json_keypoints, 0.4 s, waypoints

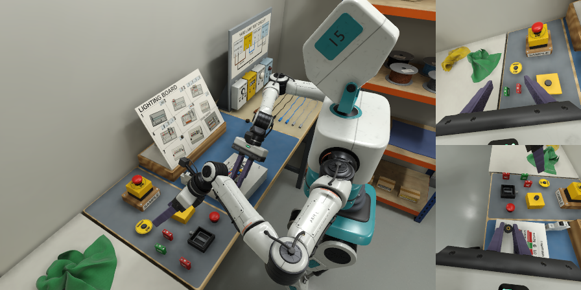R 376 205 111, 16 59 -79, 96 -27 0, 23. L 526 457 147, 61 27 -75, 7 -95 -29, 90. Base. Camera 111 895 926, 33 -69 -65, -91 -42 -2
{"right": {"points": [356.8, 134.1, 205.8, 355.3, 210.6, 110.8, 397.0, 199.1, 110.8]}, "left": {"points": [453.2, 424.3, 236.8, 530.0, 404.8, 131.3, 521.8, 509.5, 163.0]}, "base": [0.0, 0.0, 0.000]}

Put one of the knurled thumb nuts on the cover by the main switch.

{"right": {"points": [353.5, 143.7, 200.6, 352.6, 220.0, 106.1, 389.0, 211.4, 106.2]}, "left": {"points": [453.0, 424.3, 236.7, 529.8, 404.7, 131.3, 521.7, 509.4, 162.9]}}
